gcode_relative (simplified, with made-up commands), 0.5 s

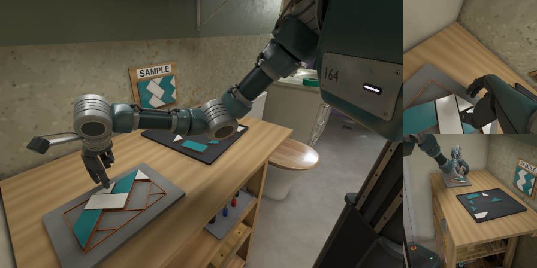R 586 -119 59, -16 13 -98, 72 -66 -20, 38, tips 15 21 124, 24 73 125, 6 74 125, -10 40 66, -21 39 59. Base. Camera 294 263 424, 3 -87 -49, -100 -2 -1

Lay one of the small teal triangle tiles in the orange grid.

G91 G1 X-22.6 Y-20.3 Z6.0 A-0.1 B-0.2 C0.0 S37.4
